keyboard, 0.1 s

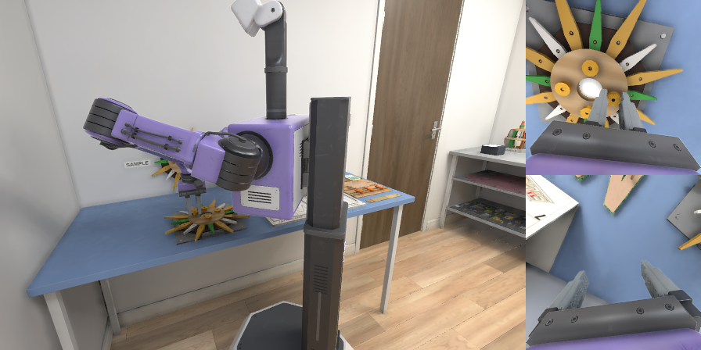R -178 378 1176, 0 100 0, -38 0 -92, 94. L -270 401 861, 0 100 0, -93 0 -37, 24. Base. Camera 455, -1 29 96, 100 2 0

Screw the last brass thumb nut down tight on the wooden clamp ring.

L> x24
